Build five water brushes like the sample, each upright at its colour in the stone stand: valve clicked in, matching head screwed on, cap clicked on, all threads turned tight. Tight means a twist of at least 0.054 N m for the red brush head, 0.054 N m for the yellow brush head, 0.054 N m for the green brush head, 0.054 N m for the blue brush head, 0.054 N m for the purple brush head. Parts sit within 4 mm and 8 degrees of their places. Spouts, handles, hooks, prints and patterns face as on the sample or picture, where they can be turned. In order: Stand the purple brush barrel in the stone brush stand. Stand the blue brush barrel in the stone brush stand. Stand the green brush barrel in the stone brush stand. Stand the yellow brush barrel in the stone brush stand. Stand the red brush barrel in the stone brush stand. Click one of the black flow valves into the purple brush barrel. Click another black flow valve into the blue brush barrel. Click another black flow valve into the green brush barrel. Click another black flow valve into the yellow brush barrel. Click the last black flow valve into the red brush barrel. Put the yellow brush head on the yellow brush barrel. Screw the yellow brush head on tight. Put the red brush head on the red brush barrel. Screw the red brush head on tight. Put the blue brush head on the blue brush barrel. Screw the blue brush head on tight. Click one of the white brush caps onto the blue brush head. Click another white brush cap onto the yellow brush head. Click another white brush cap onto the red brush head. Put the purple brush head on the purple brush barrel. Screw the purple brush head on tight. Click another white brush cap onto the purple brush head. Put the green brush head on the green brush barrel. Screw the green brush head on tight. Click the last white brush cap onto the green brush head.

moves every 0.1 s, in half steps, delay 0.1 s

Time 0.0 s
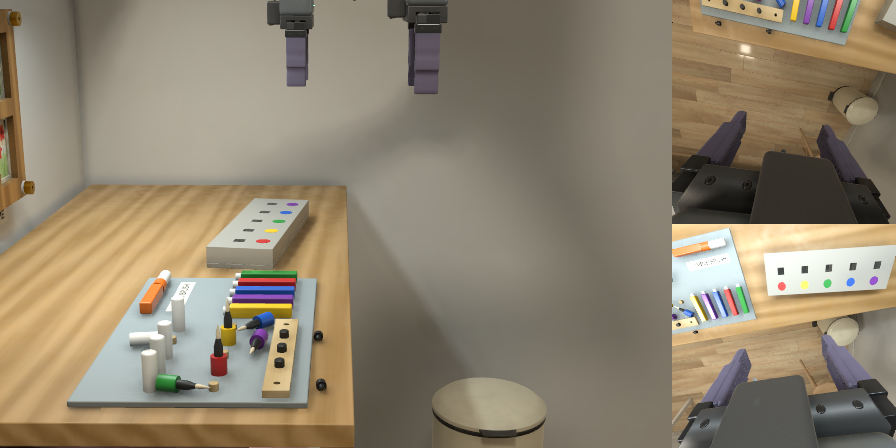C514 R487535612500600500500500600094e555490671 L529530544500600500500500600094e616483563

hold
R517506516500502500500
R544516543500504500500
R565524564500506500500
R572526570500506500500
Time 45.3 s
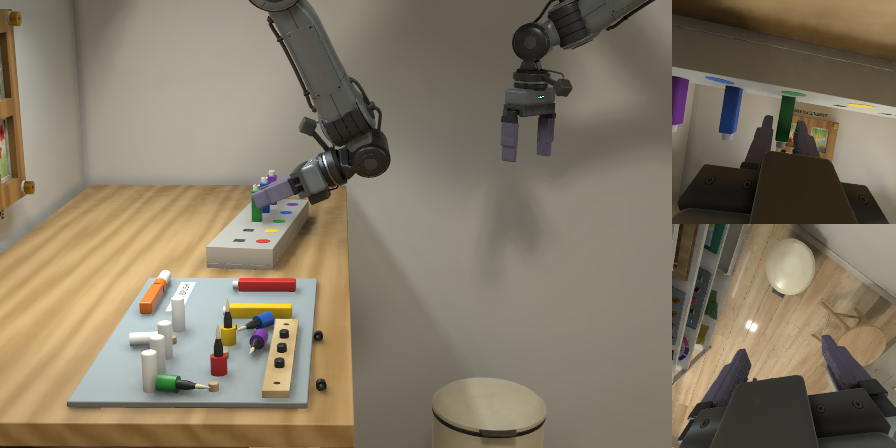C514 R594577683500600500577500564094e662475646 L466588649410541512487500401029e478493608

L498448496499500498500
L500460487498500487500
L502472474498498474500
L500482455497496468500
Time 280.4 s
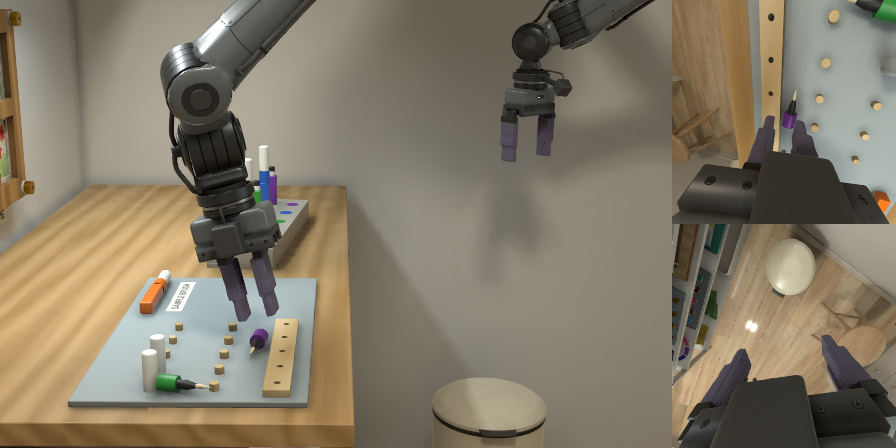C514 R593577683500600500577500564094e662475646 L478596515524597497404524514026e513475514

L501540502e496530527
L501526502
L497516499
L500510500
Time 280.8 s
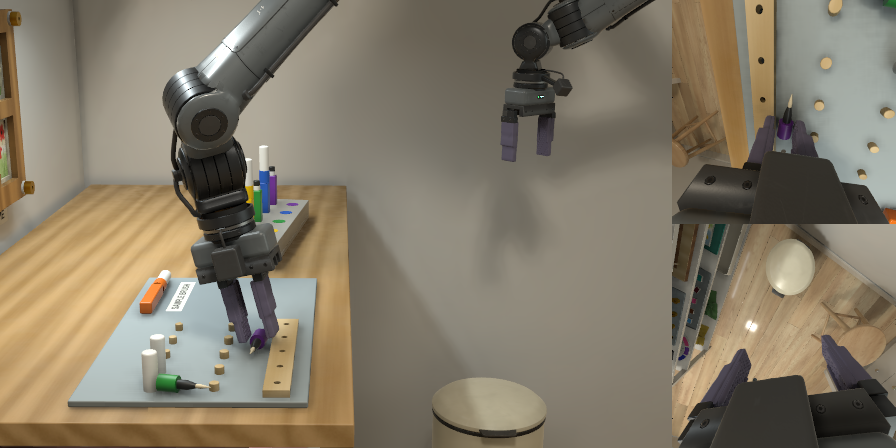C514 R593577683500600500577500564094e662475646 L478604515524597496404524515026e512481519

L500506500
hold
L500500500
L500500500500500500485
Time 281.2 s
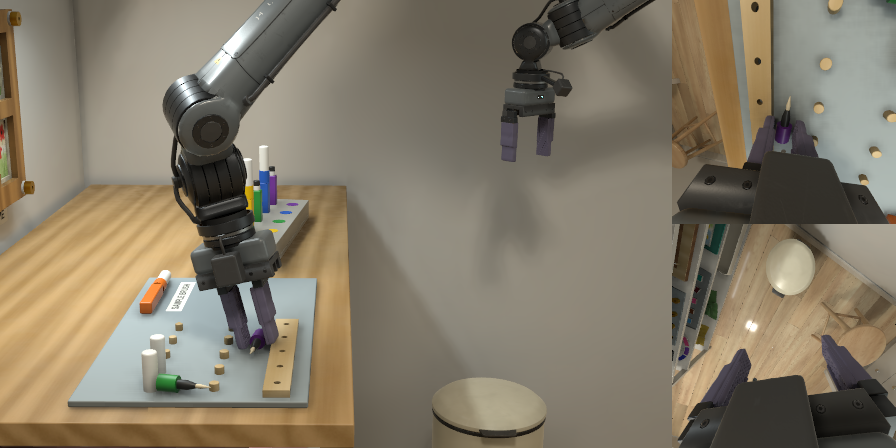C514 R593577683500600500577500564094e662475646 L478605515524597496404524515026e511482520

L500500500
hold
hold
hold
hold
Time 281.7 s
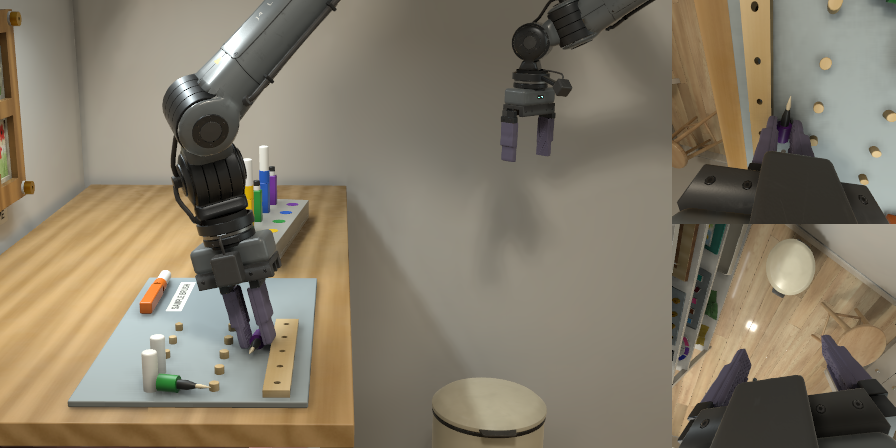C514 R593577683500600500577500564094e662475646 L478605515524597496404524515019e511482520

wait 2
L500488500
L499476503501502502500
L497470515501510506500
L498470535502520508500
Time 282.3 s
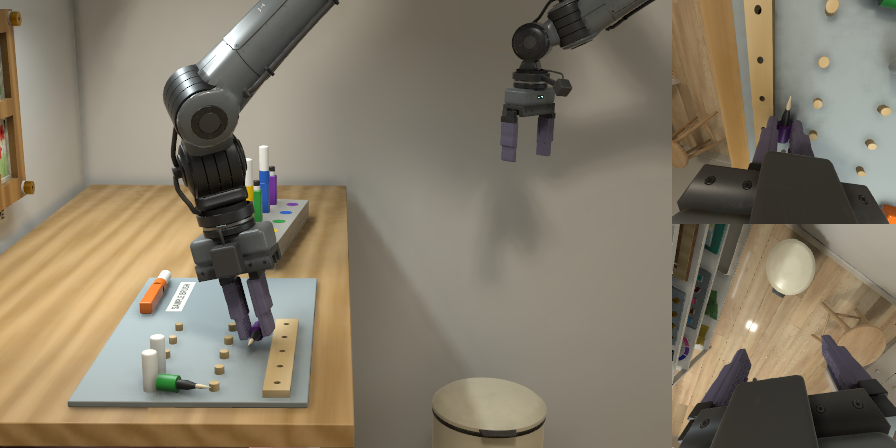C514 R593577683500600500577500564094e662475646 L478602515523597496404523517019e512480518

L496476558504526512500
L493484573505530513500
L492492585505530513500
L490500586506528512500
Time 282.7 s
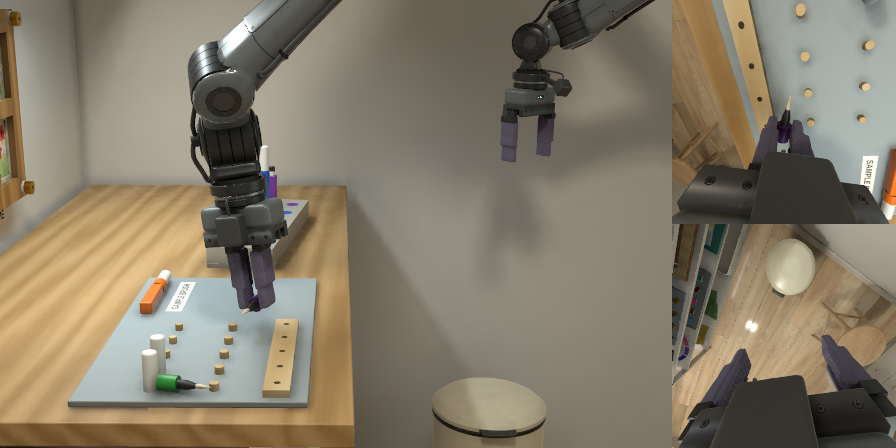C514 R593577683500600500577500564094e662475646 L477597529513599494408514537019e519476514

L493508582506528512500
L494514575508528512500
L494520555508526512500
L494524532506520508500e491506505
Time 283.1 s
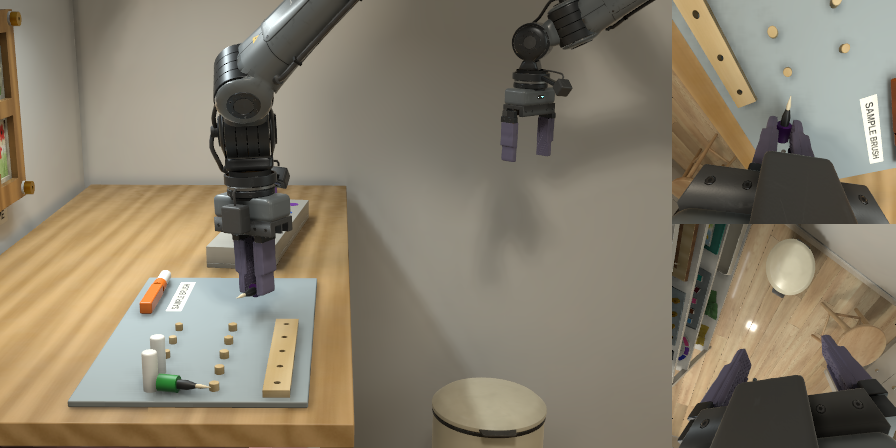C514 R593577683500600500577500564094e662475646 L475598544504600497416505554019e521478516

L498524514503510505500
L498522505501502502500
L503516501
L501510497500500500512
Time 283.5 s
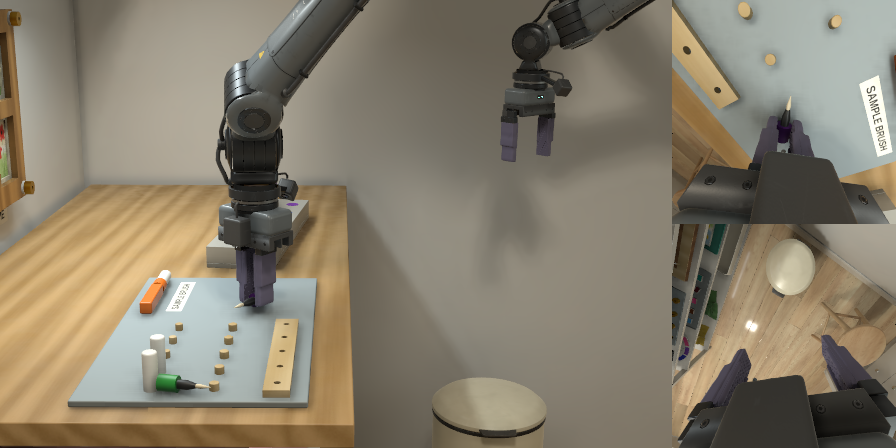C514 R593577683500600500577500564094e662475646 L475604549500600500421500561019e519480517

L499504498
hold
hold
hold
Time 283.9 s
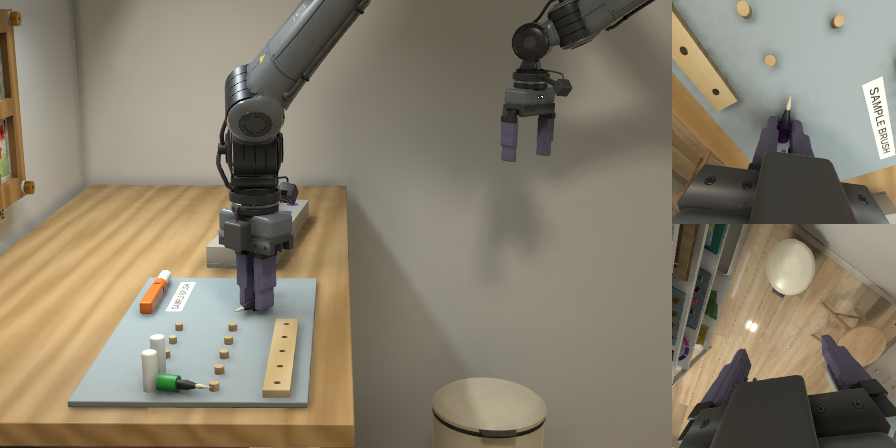C514 R593577683500600500577500564094e662475646 L475605549500600500421500562021e519481518

hold
hold
hold
hold
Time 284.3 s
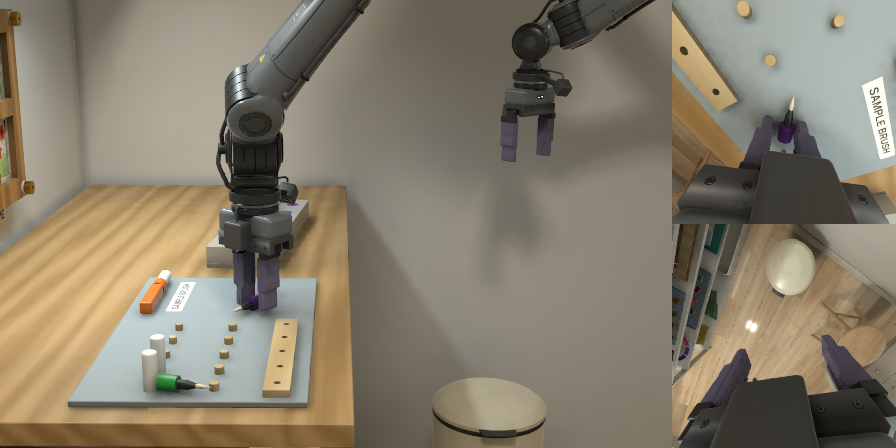C514 R593577683500600500577500564094e662475646 L475605549500600500421500562031e519481518

hold
L500482500
L500464500502500499500
L500470500510500493500
L502486504518500486500
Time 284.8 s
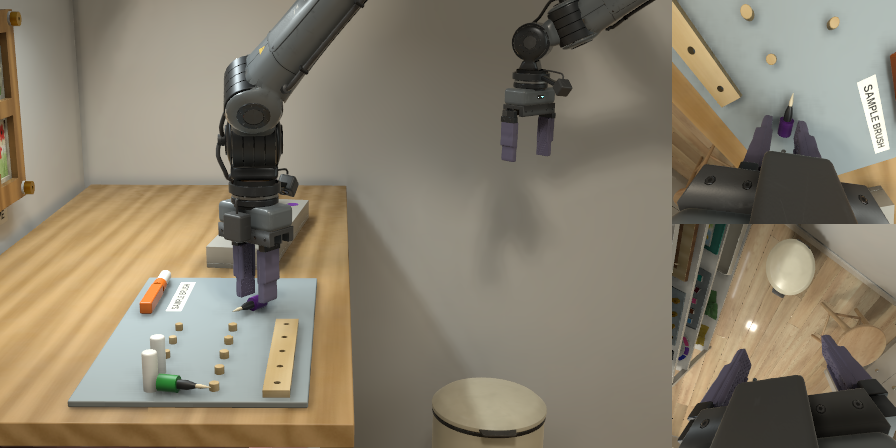C514 R593577683500600500577500564094e662475646 L475601549500600500421500562031e520478516

L501492506522500482500
L500490504524500481500
L500490504526500480500
L502490504525500478500
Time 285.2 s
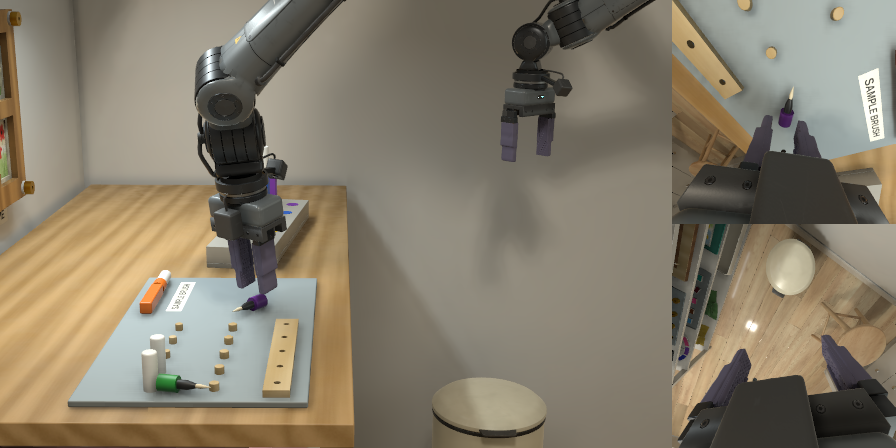C514 R593577683500600500577500564094e662475646 L475598550512598516421500562031e516478516

L500490504524500481500
L500492504522500482500
L504494503519500484500
L501494502514500488500
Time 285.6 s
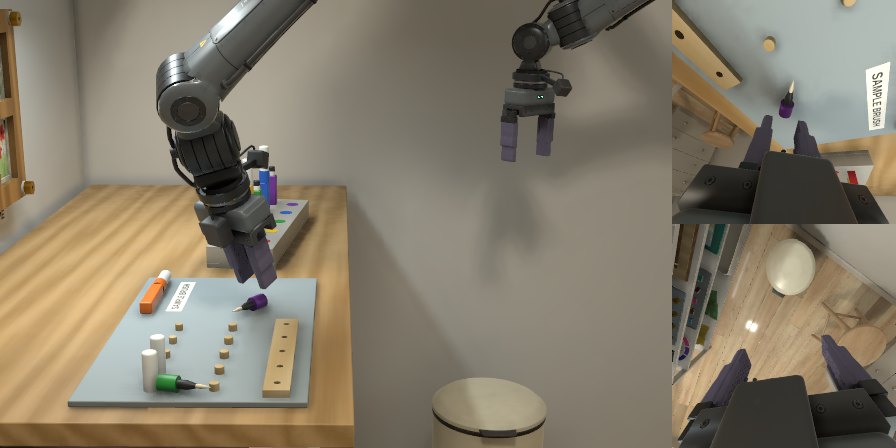C514 R593577683500600500577500564094e662475646 L475596551526591533421500562031e507480519

L501498502508500494500
hold
L500500500
hold
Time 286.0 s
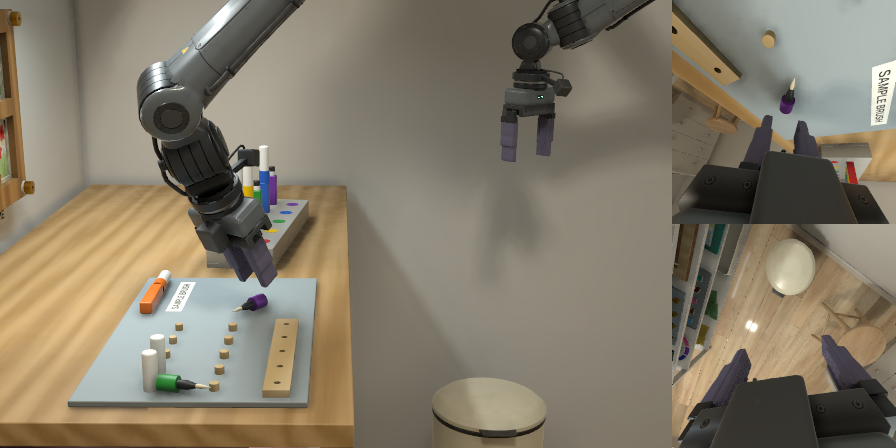C514 R593577683500600500577500564094e662475646 L475596551531587539421500561031e503481521

hold
hold
L500522500
L500542500
L500538504
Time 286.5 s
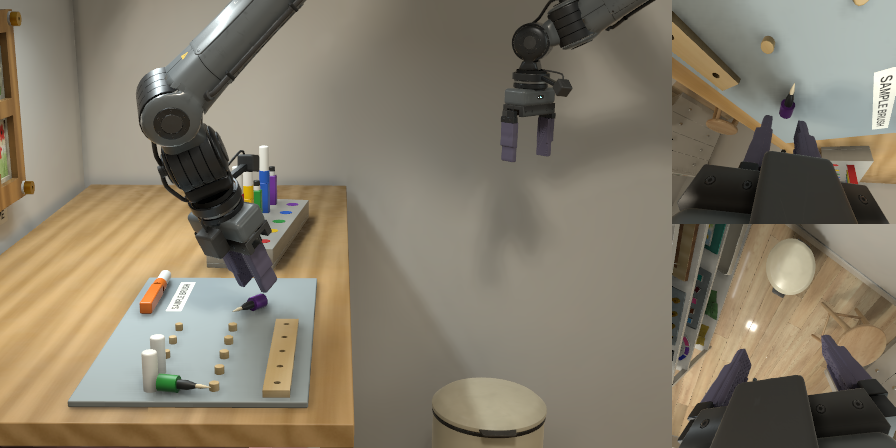C514 R593577683500600500577500564094e662475646 L475599551531587539421500561031e502482522

L501526502
L501518497
L499512498
hold
